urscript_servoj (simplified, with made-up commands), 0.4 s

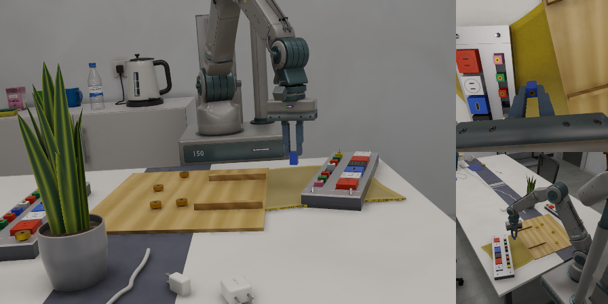R joints -16 32 9 100 -7 48 45, 540 197 102, 0 0 -100, -30 -95 0, 17. Torso joints 430. Base. Camera 1643 87 355, -97 -4 -22, -3 100 -7
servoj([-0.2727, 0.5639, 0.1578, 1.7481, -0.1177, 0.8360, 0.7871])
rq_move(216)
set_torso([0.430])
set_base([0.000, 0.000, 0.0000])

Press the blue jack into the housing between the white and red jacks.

servoj([-0.4463, 0.5830, 0.1487, 1.7471, -0.1129, 0.8133, 1.0042])
rq_move(255)
set_base([0.000, 0.000, -0.0005])
